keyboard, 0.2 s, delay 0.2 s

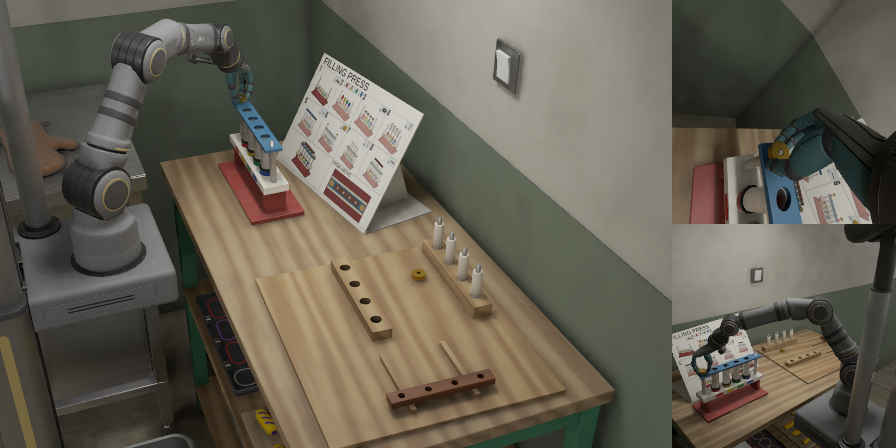R -236 886 1964, 0 100 0, 43 1 90, 21, tips 12 23 104, 18 56 105, 3 56 105. Base. Camera 1085, 0 54 84, 100 0 0

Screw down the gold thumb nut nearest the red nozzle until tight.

> w1 e21 x15
